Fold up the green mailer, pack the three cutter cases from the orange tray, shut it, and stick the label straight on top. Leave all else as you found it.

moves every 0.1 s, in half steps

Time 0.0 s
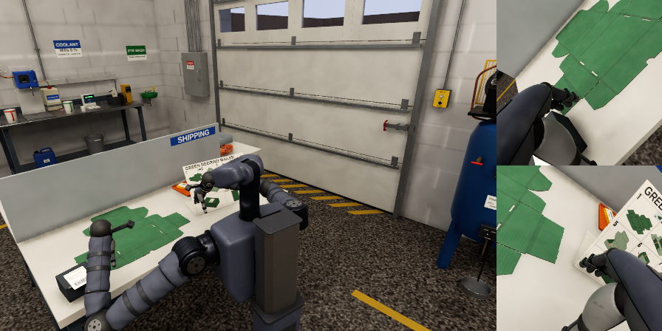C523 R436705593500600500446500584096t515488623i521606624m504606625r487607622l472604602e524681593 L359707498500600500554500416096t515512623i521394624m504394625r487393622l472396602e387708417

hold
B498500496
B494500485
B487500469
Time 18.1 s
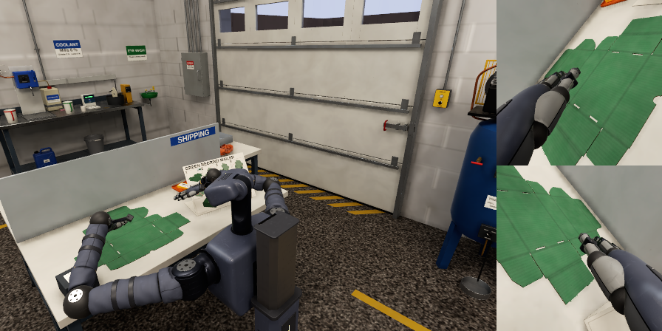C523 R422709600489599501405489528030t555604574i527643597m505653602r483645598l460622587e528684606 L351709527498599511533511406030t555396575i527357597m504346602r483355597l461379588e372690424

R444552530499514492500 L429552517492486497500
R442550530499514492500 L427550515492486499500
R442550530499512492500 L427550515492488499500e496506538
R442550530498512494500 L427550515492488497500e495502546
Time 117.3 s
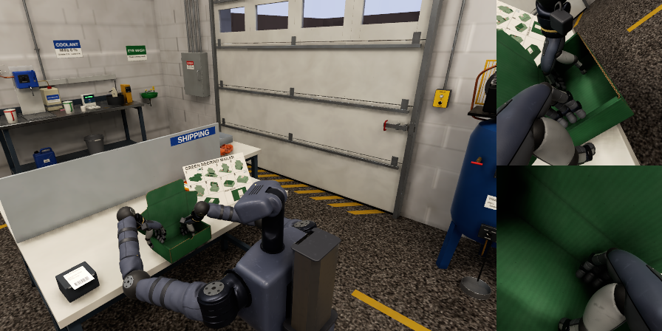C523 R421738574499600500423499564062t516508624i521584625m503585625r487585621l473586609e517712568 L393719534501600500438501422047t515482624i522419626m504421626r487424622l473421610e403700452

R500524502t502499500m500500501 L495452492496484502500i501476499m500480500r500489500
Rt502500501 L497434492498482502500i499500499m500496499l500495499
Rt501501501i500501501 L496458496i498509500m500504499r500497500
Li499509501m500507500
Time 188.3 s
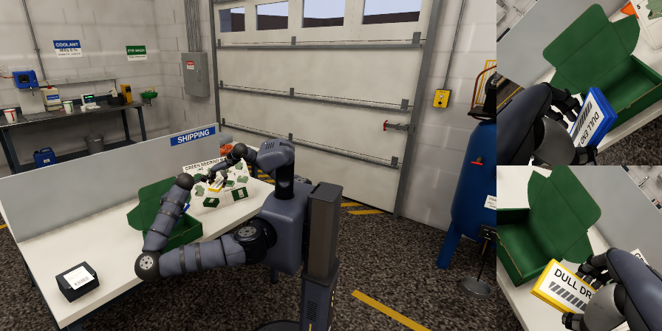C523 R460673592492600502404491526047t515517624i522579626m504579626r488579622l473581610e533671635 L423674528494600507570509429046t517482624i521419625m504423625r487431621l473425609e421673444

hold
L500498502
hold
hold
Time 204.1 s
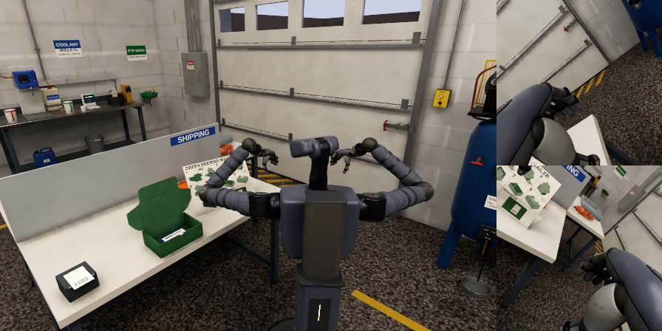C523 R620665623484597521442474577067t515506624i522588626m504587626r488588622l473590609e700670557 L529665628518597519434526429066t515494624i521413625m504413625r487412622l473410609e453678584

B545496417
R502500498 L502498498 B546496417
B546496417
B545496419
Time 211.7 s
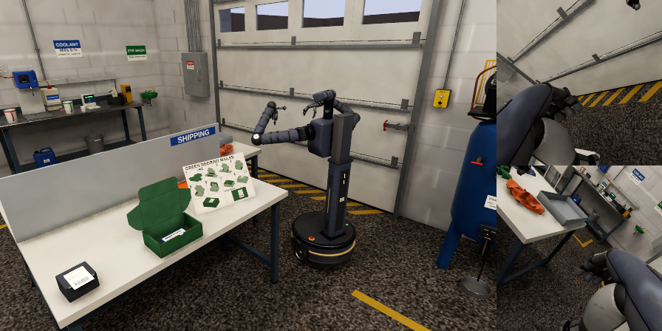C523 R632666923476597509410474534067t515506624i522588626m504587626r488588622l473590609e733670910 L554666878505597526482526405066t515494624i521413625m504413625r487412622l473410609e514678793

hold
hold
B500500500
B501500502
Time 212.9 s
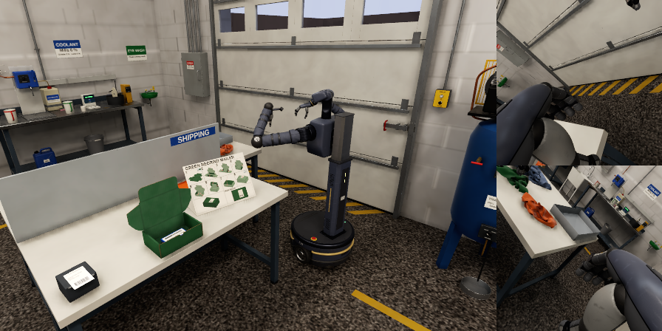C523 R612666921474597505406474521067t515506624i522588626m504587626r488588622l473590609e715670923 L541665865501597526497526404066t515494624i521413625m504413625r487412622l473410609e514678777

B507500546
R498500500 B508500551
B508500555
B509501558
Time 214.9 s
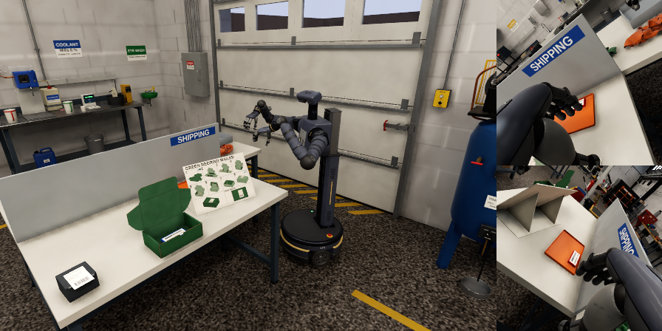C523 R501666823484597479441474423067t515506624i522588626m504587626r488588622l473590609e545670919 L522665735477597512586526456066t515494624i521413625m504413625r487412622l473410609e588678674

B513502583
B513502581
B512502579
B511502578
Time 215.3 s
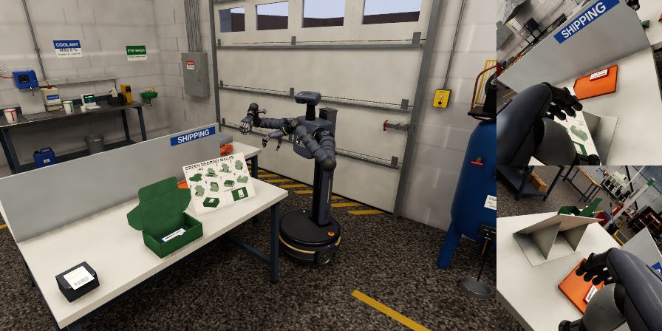C523 R496666789490597476462474411067t515506624i522588626m504587626r488588622l473590609e514670892 L537666709475597506594526479066t515494624i521413625m504413625r487412622l473410609e617678666

B511502576
B511502574
B510502571
B509502568
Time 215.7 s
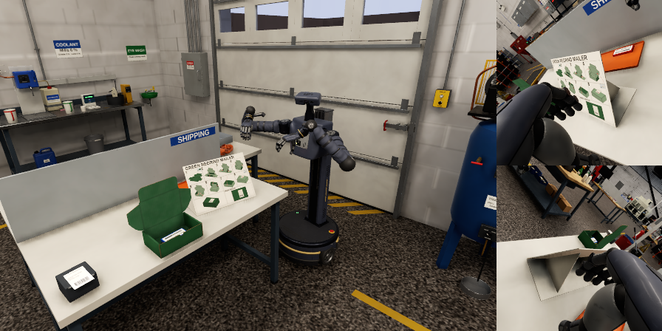C523 R498666761495597475481474405067t515506624i522588626m504587626r488588622l473590609e493670862 L555665691474597500597526498066t515494624i521413625m504413625r487412622l473410609e645678666

B509502564
B509502561
R500500502 B508502557
B508502554
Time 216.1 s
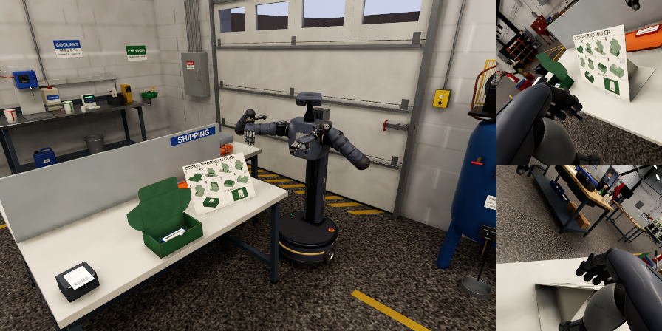C523 R505666736500597474499474403067t515506624i522588626m504587626r488588622l473590609e481670834 L574665678474597496595526516066t515494624i521413625m504413625r487412622l473410609e668678670

B507502550
B506502546
B505502541
L498498502 B505502538
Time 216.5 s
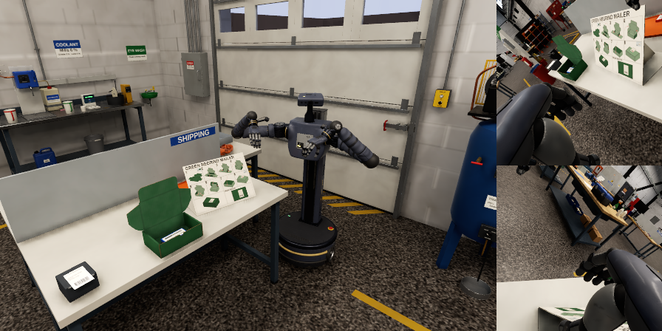C523 R514666717504597474514474404067t515506624i522588626m504587626r488588622l473590609e475670812 L591665670475597492591526531066t515494624i521413625m504413625r487412622l473410609e684678676

B505502533
R498500502 B504502528
B503502523
L500500502 B502502518
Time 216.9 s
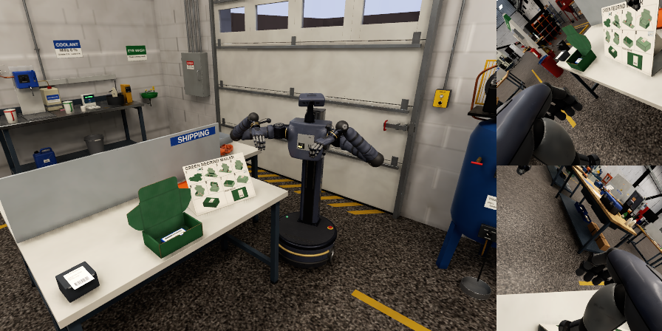C523 R519666708506597475521474406067t515506624i522588626m504587626r488588622l473590609e474670798 L600665667476597490589526538066t515494624i521413625m504413625r487412622l473410609e692678680

B501502514
L498500500 B501502509
hold
hold
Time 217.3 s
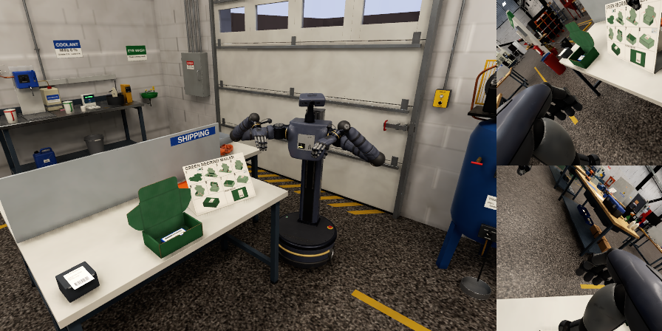C523 R521666705507597475523474406067t515506624i522588626m504587626r488588622l473590609e473670794 L602665666476597489588526540066t515494624i521413625m504413625r487412622l473410609e695678682

hold
hold
hold
hold
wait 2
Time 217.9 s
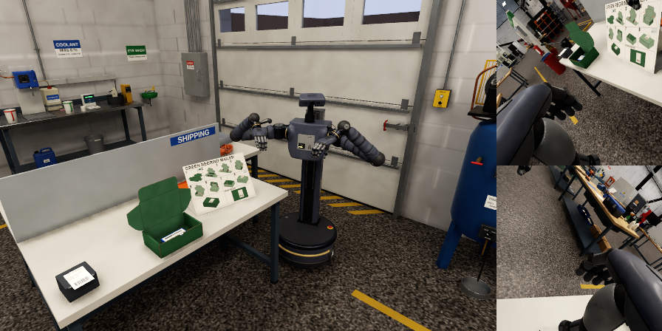C523 R521666706507597475523474406067t515506624i522588626m504587626r488588622l473590609e473670794 L602665666476597489588526540066t515494624i521413625m504413625r487412622l473410609e695678682

R503460480500516498500 B500500500
R507420460500532496500
R511404453500536494500
R507408454502538494500
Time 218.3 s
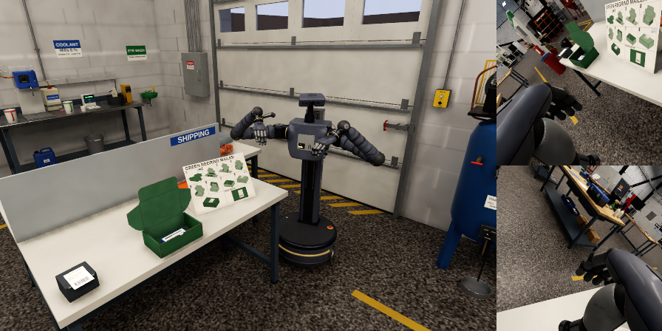C523 R522652699505596474505474404067t515506624i522588626m504587626r488588622l473590609e476662781 L603665666476597489588526540066t515494624i521413625m504413625r487412622l473410609e695678682

R492420463500538494500
R473440478500536496500
R440474498500536496500
R409504514500538496500
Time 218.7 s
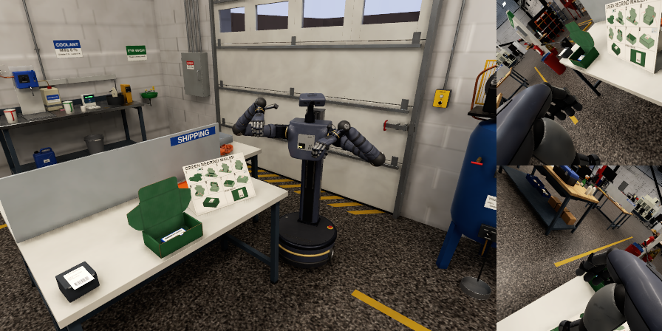C523 R516639694501597474477475406067t515506624i522588626m504587626r488588622l473590609e480652773 L603665666476597489588526540066t515494624i521413625m504413625r487412622l473410609e695678682

R394518523500538494500e478514555
R394520525500536494500e480512557
R396520523500536496500
R398520522500538496500
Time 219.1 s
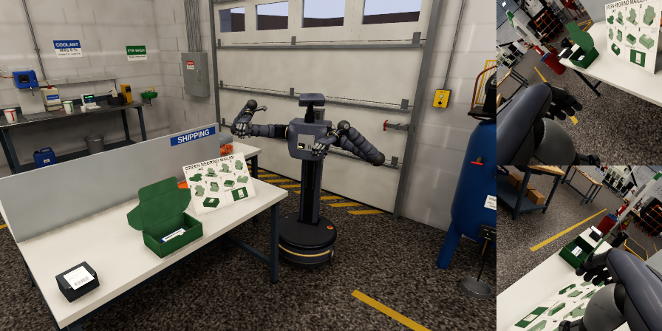C523 R492643699498597475450477416067t515506624i522588626m504587626r488588622l473590609e476655785 L602665667476597489588526540066t515494624i521413625m504413625r487412622l473410609e695678682

R398520522500538496500
R398518524500538496500
R396518523500536496500
R396518523500536494500
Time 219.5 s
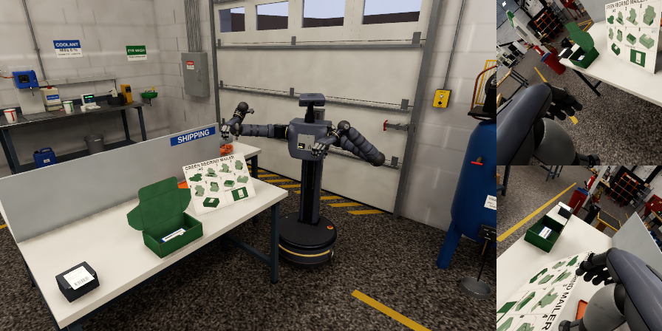C523 R469647704495597476428480434067t515506624i522588626m504587626r488588622l473590609e474658791 L602665666476597489588526540066t515494624i521413625m504413625r487412622l473410609e695678682

R398518522500538494500
R398520522500538496500e499500514
R398520522500536496500e499496510
R398518522500536496500
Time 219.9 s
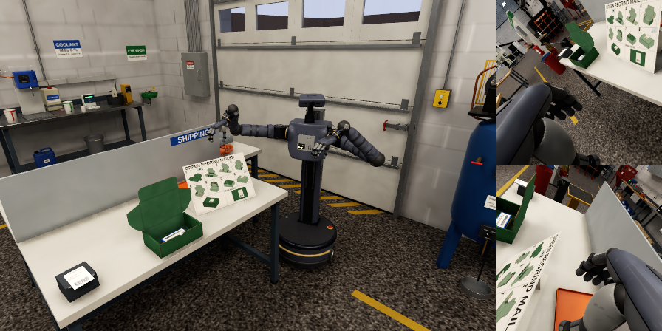C523 R447652709493597478411484457067t515506624i522588626m504587626r488588622l473590609e474659794 L602666666476597489588526540066t515494624i521413625m504413625r487412622l473410609e695679682

R404524524502538496500
R414536527502538496500
R438558534502538496500
R459578541502536494500
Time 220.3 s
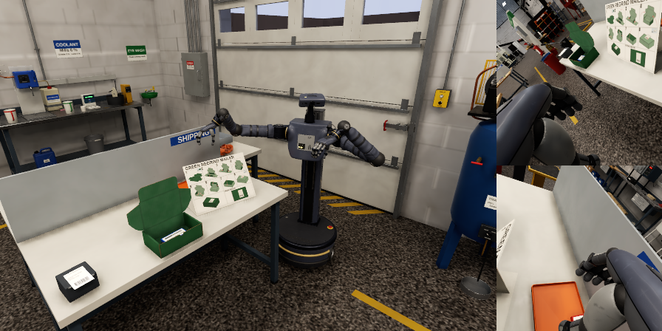C523 R428660715491598482402488484067t515506624i522588626m504587626r488588622l473590609e474660794 L602665666476597489588526540066t515494624i521413625m504413625r487412622l473410609e695678682

R467586546504536494500
R467586544504536494500
R469588544504538494500e498520524
R469588544504538494500
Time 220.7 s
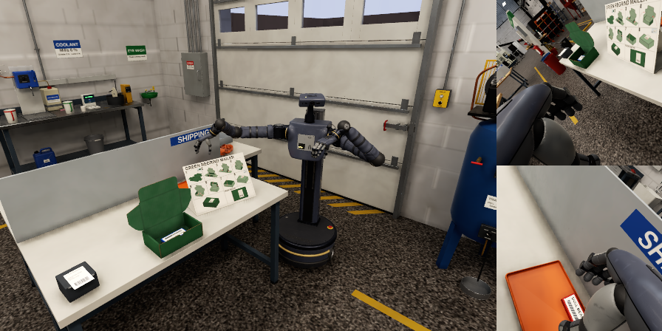C523 R421680725491599487401493511067t515506624i522588626m504587626r488588622l473590609e473666800 L602665666476597489588526540066t515494624i521413625m504413625r487412622l473410609e695678682

R467586546504536494500
R467588544504536494500
R467588544502536494500
R467586544503536492500
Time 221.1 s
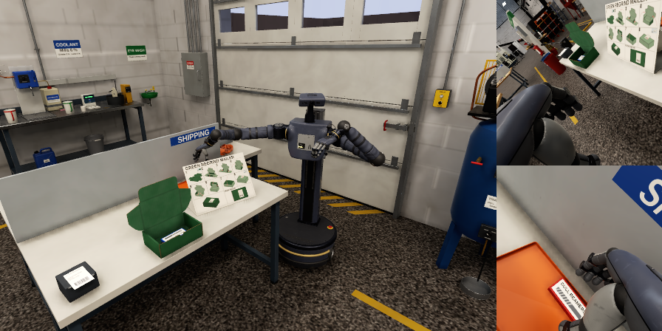C523 R414699735493599492408496538067t515506624i522588626m504587626r488588622l473590609e473672802 L602665666476597489588526540066t515494624i521413625m504413625r487412622l473410609e695678682

R467586546505538492500
R469586544504538494500
R469588544504536494500e503518482
R469580542504534494500
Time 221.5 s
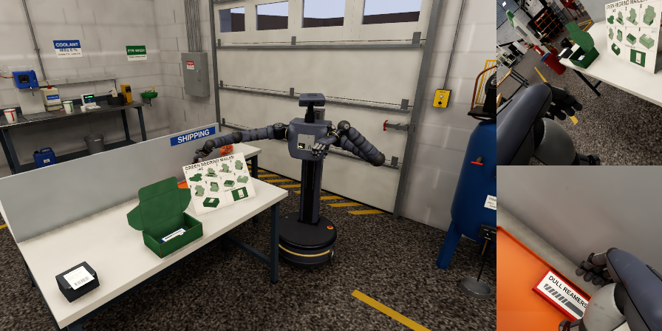C523 R407719745497600496422500563067t515506624i522588626m504587626r488588622l473590609e473676799 L602665666476597489588526540066t515494624i521413625m504413625r487412622l473410609e695678682

R480548525502520498500
R495516508
R502500500500500500500
R502496500
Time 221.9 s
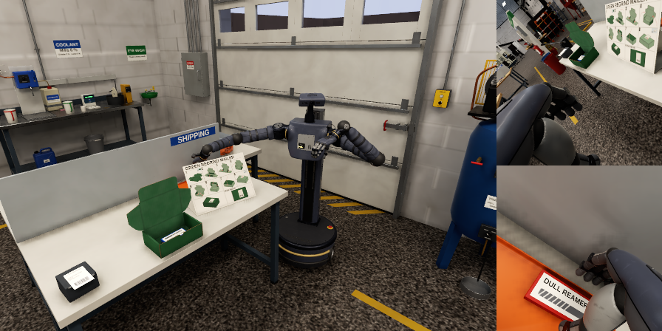C523 R404725749497600497428500570067t515506624i522588626m504587626r488588622l473590609e474678796 L602665666476597489588526540066t515494624i521413625m504413625r487412622l473410609e695678682

R500500500500500498500
R494512500495502492500
R490522499487502485500
R492526499489502487500
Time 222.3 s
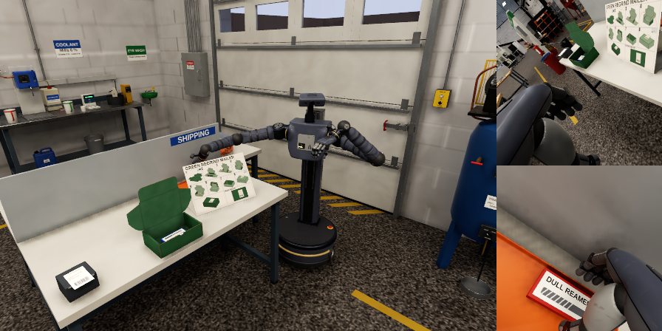C523 R403727748504600493429508570067t515506624i522588626m504587626r488588622l473590609e474678795 L602665666476597489588526540066t515494624i521413625m504413625r487412622l473410609e695678682

R496524500495502492500
R500522500
R502520500
R506512494
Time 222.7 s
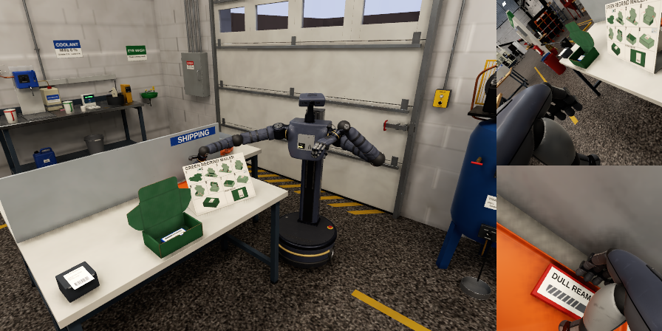C523 R403733748507599490430512570067t515506624i522588626m504587626r488588622l473590609e475680793 L602665666476597489588526540066t515494624i521413625m504413625r487412622l473410609e695678682

R511506487
R515504485
R515504485
R508504493i499499500
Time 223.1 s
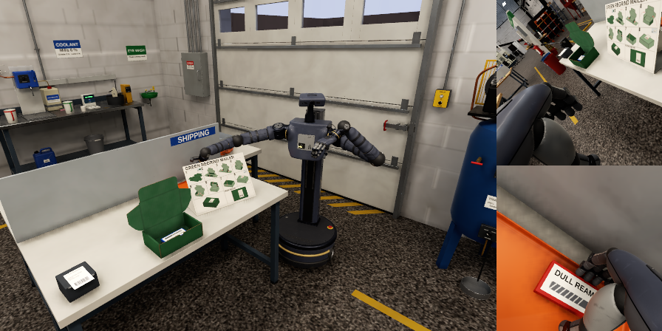C523 R406734746507599490430512570067t515506624i522588626m504588625r488588622l473590609e475681793 L603665666476597489588526540066t515494624i521413625m504413625r487412622l473410609e695678682

Ri499499499
hold
hold
hold
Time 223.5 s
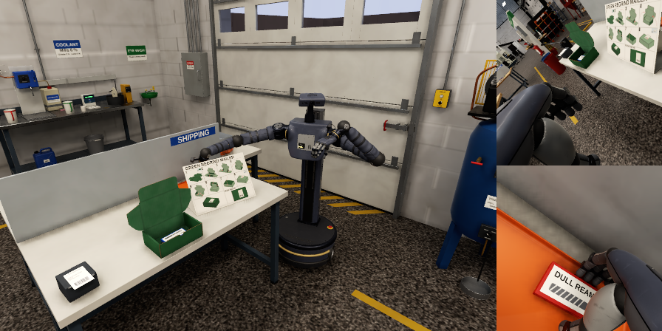C523 R406734745507599490430512570067t515506624i521587625m504588625r488588622l473590609e475681793 L602665666476597489588526540066t515494624i521413625m504413625r487412622l473410609e695678682

R506512504509496509500
R509524509517494517500i500500501
R506518506511496513500
hold
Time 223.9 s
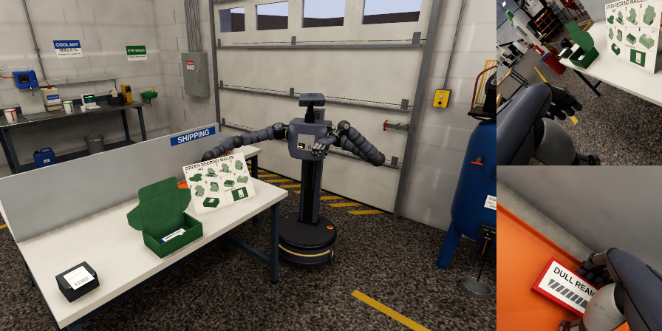C523 R407737747500600498428501569067t515506624i521587625m504587625r488588622l473590609e475683795 L602665666476597489588526540066t515494624i521413625m504413625r487412622l473410609e695678682

R500500500
R502500500500500500500
hold
R500500500
Rt500505500i500498500m500496500r500496500l500494501
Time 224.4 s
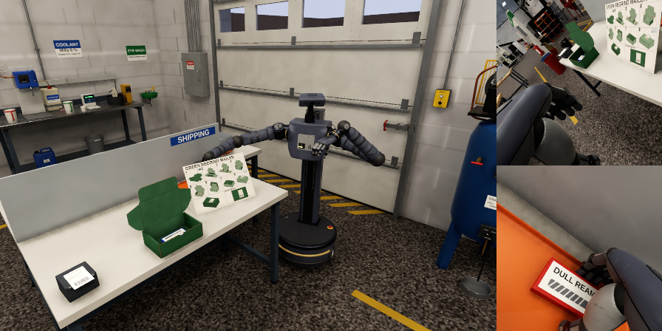C523 R407737747499600498427500569066t515506624i521587626m504587625r488588622l473590609e475683795 L602665666476597489588526540066t515494624i521413625m504413625r487412622l473410609e695678682

Ri500497500m500495500r500495500l500493501
Rt500505500m500495500
Rt500505500i500497500m500499500r500495500l500496500
Ri500496500r500495500l500497500
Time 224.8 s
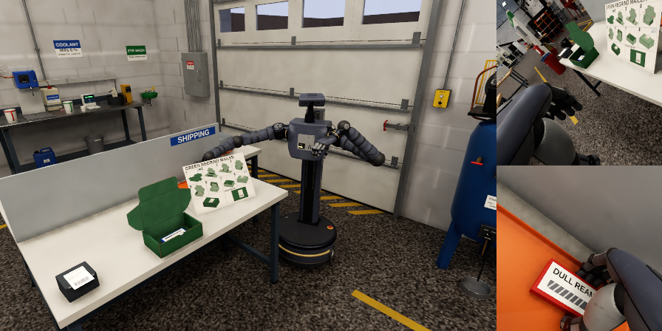C523 R407737747499600498427500569057t515512624i520584626m504583626r488583622l473582610e475683795 L602665666476597489588526540066t515494624i521413625m504413625r487412622l473410609e695678682

Rt500504500m500501500r500495500l500497500
Rt500504500i501496500r500495500l500497500
Rt500499500i501495500r499500500l500497500
Rt500501500i500500499m500499500r499500500l499500500
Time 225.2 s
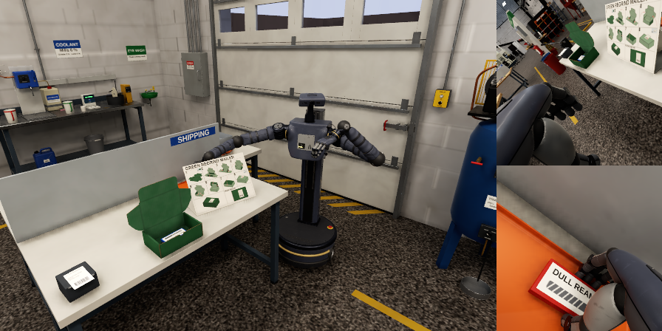C523 R407737747499600498427500569054t515513624i521580626m504584625r488579622l473578610e475683795 L602665666476597489588526540066t515494624i521413625m504413625r487412622l473410609e695678682

Rt501518497i499493499m500495499r500497499
Rt503536491i499484497m500490498r501495499
Rt504544484i500476495m500488497r501493499
R500496500t503542485
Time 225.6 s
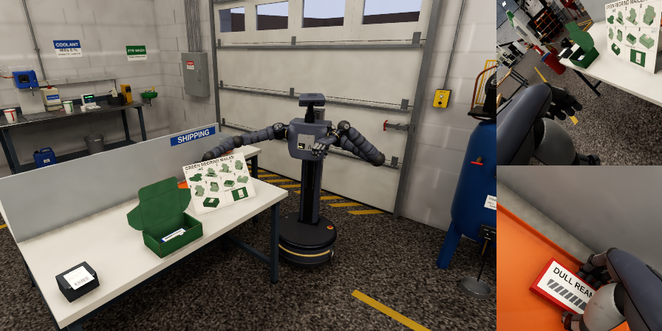C523 R407738747499600498427501569048t516517624i521580625m504580625r488579622l472579610e475683795 L602665666476597489588526540066t515494624i521413625m504413625r487412622l473410609e695678682

R500476502t503543484i500473494m500487497l500497500
R500450500
R504424494500496502500
R511406487500488502500
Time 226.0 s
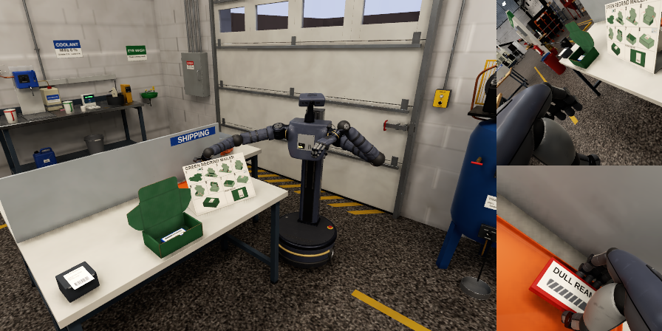C523 R407728746499600498427500568048t516518624i521580625m504580625r488579622l472576610e474680796 L602665666476597489588526540066t515494624i521413625m504413625r487412622l473410609e695678682

R520404475498478504500e493464518
R526410464496468506500
R529412460495464508500
R531412458496464506500
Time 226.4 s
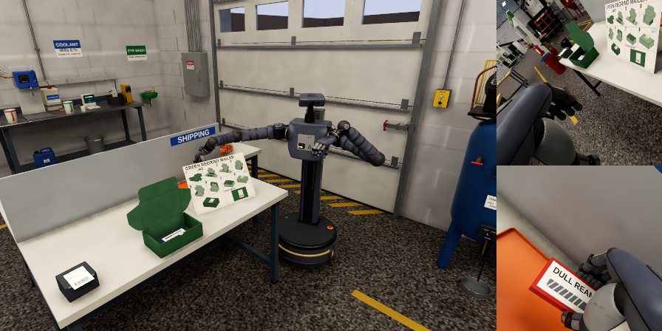C523 R412708739495600495414498550048t516518624i521580625m504580625r488579622l472576610e473673800 L602665666476597489588526540066t515494624i521413625m504413625r487412622l473410609e695678682

R531410458496464506500
R531412456496462506500
R531412456495462508500
R531412458495464508500e498474494
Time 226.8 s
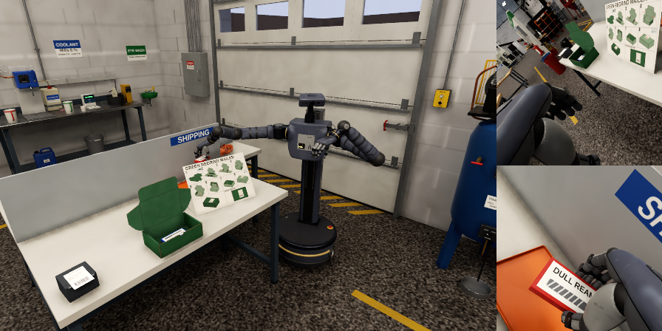C523 R419688729492599490403495524048t516518624i521580625m504580625r488579622l472576610e473669800 L602665666476597489588526540066t515494624i521413625m504413625r487412622l473410609e695678682

R531412458496464506500e501472488
R531412458496462506500t502543484m501487498e501472484
R529412458496462506500
R531412458496464506500
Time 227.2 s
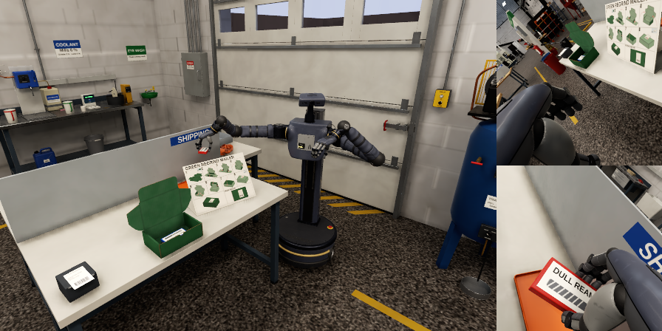C523 R425669720491598485401490496048t516518624i521580625m504580625r488579622l472576610e473663797 L602665666476597489588526540066t515494624i521413625m504413625r487412622l473410609e695678682

R535416458495464508500
R545426461495464508500
R568448470496464506500
R594470476498462504500e499494510
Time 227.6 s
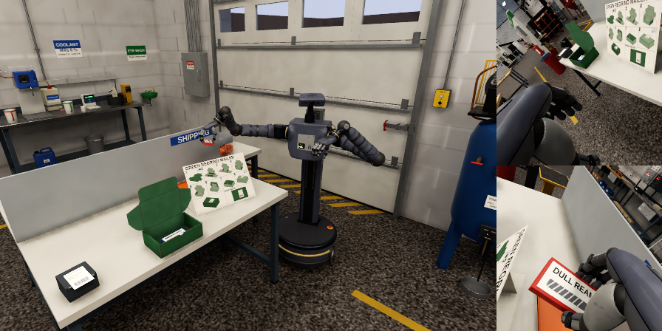C523 R434655712491598480405485473048t516518624i521580625m504580625r488579622l472576610e474659793 L602665666476597489588526540066t515494624i521413625m504413625r487412622l473410609e695678682

R603480481500462504500
R606480479500462506500
R606480477500464506500
R604482477500464504500
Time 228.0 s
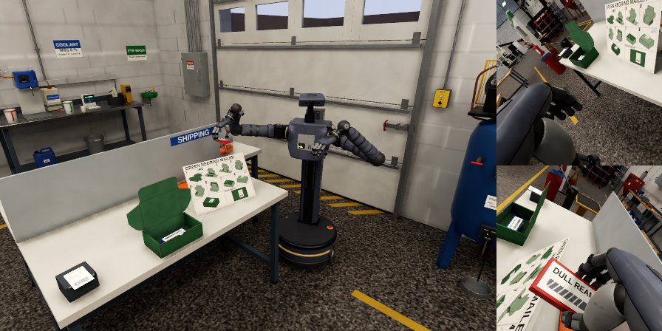C523 R459649706493597477419481445048t516517624i521580625m504580625r488579622l472576610e474658793 L602665666476597489588526540066t515494624i521413625m504413625r487412622l473410609e695678682

R604482479500462504500
R604480479500462504500e503492484
R606480479500462504500e506486476
R606480479500462504500t501543484i499473494m500487497
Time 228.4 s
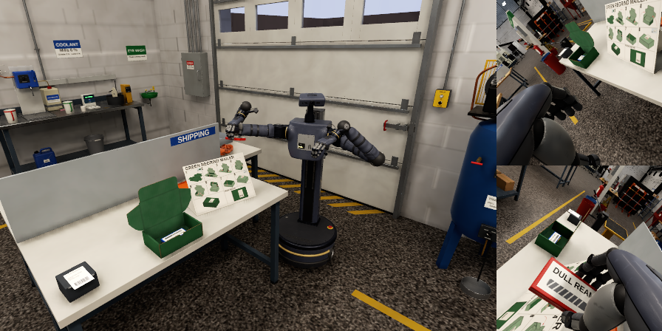C523 R479646702495597475436478426048t516518624i521580625m504580625r488579622l472576610e475657788 L602665666476597489588526540066t515494624i521413625m504413625r487412622l473410609e695678682

R604480477500462504500
R604480477500464504500
R604478479500464504500
R602480478500462506500
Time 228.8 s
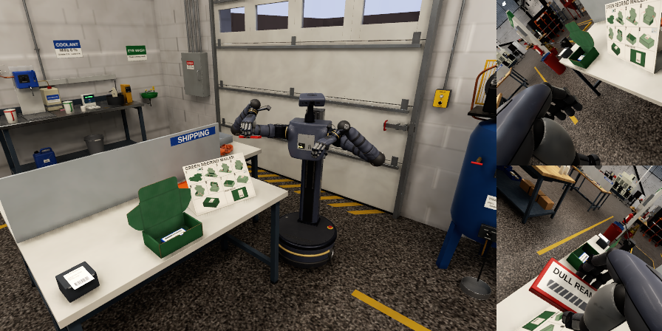C523 R505641696499597474464476410047t515517624i521580625m504580625r488579622l472576610e478654778 L602665666476597489588526540066t515494624i521413625m504413625r487412622l473410609e695678682

R599486480500464504500e519484457
R591498486502470504500
R558538506506484502500
R527582524512496503500
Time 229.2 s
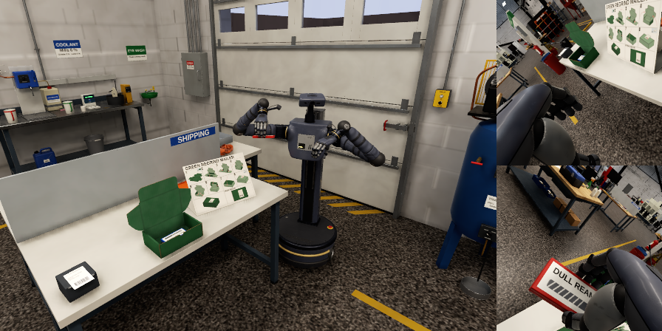C523 R524643694501597477485477404047t515517624i521580625m504580625r488579622l472576610e481653771 L603665666476597489588526540066t515494624i521413625m504413625r487412622l473410609e695678682

R510602533514504501500
R508602535514506501500
R512600533516504503500
R514594529516504503500e491530519
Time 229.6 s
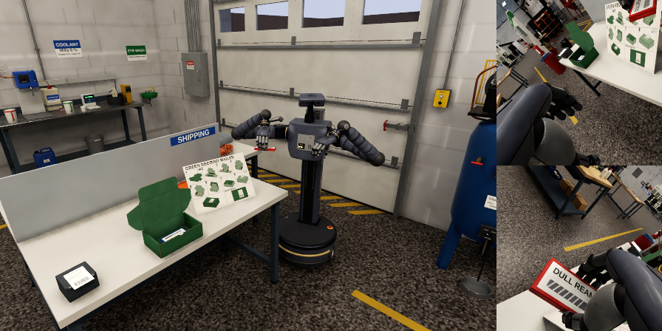C523 R526666701499599487482487402047t515517624i521580625m504580625r488579622l472576610e478662776 L602665666476597489588526540066t515494624i521413625m504413625r487412622l473410609e695678682

R509558519
hold
hold
hold
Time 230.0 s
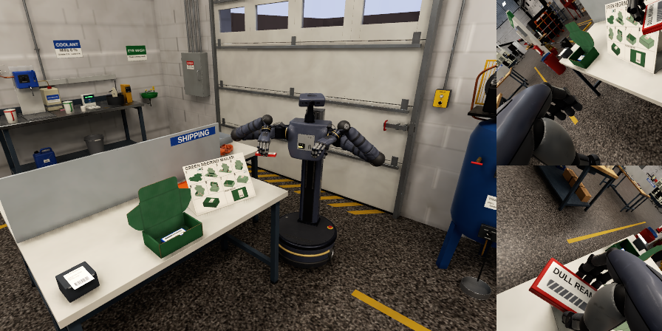C523 R527673704498600491481491402047t515517624i521580625m504580625r488579622l472576610e477664778 L602665666476597489588526540066t515494624i521413625m504413625r487412622l473410609e695678682

hold
hold
B498500503
B493500513
